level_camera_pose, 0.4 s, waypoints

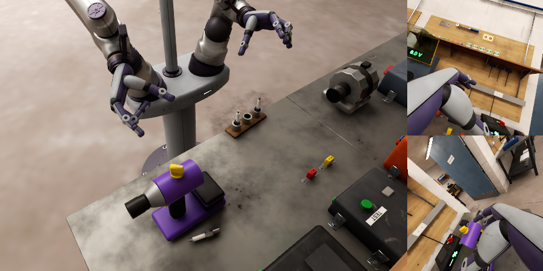R -112 482 484, 83 31 -47, -54 22 -81, 62, tips 17 -6 137, 28 108 138, 6 36 98, -11 31 88. L 165 450 730, -14 28 -95, -81 53 27, 106, tips 17 12 136, 28 -115 137, 5 -116 138, -18 -116 134. Camera 1630, 0 75 66, 100 -1 0
R472621371583531453446522419062t500500500i500500500m500500500r500500500 L541613433486528405419553527106t500500500i500500500m500500500r500500500

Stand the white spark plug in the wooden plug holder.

R484620370573552455445505417037t500518493i498481490 L541612433
